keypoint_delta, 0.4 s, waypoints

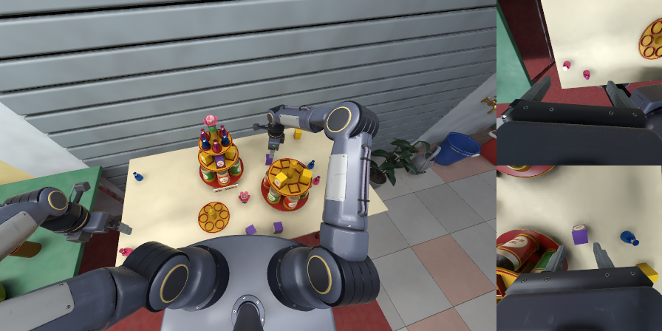R 118 685 546, 0 100 -1, 14 1 99, 54. L -439 574 133, 0 100 0, 100 0 7, 110. Base. Head 0 56. Camera 794, 0 83 56, 100 0 0

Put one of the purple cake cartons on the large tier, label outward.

R494544502507502503494500504 L499500500 B500500500 E500500
